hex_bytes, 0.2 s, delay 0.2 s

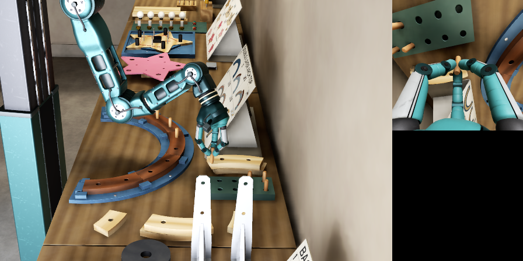R 64 834 1517, 1 100 -1, -74 1 68, 8, tips 0 -12 152, 9 5 152, -12 7 152. Base. Camera 1788, 1 45 89, 100 -2 0

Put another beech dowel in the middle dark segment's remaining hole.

790A9A7FD8057FE7B4FFF800800800800800800800800800800800800
